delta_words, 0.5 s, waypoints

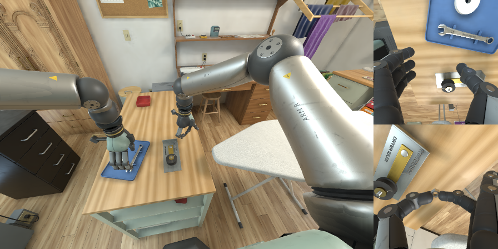R -8 512 486, 0 100 -1, 63 0 78, 7, tips 0 -13 128, 23 85 142, 0 12 130, -23 86 142. L -242 457 308, 1 100 -1, 1 1 100, 72, tips 0 46 145, 23 -44 147, 0 -44 147, -23 -44 147. Base. Head -11 42. Camera 606, 0 67 75, 100 0 0

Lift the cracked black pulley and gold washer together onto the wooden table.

R right 27 away 42 tipaway 1 cw 15 close 7t500502499i500505496m500496498r500506496 L right 106 down 32 away 39 tipaway 0 close 1t500500500i500499500m500499500r500499500 B500500500
